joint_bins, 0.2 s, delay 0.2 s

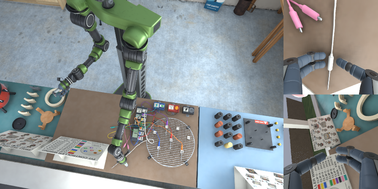R joints -12 -20 121 -69 -17 -121, 551 -198 1112, 81 -15 -57, -58 -7 -81, 22, tips 0 -20 129, 12 20 131, -12 19 131. L joints 21 28 47 -35 -59 -110, 589 465 854, -2 -7 -100, 22 97 -7, 23, tips 0 21 129, 12 -20 131, -12 -19 131. Torso joints 778. Base. Camera 586 666 2389, -32 -25 -91, -62 79 0

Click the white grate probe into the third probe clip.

128 128 128 129 128 127 45 128 128 128 128 128 128 128 128 128 128 129 127 128 128 128 47 128 128 129 128 128 128 128 128 128 128 128 128 128
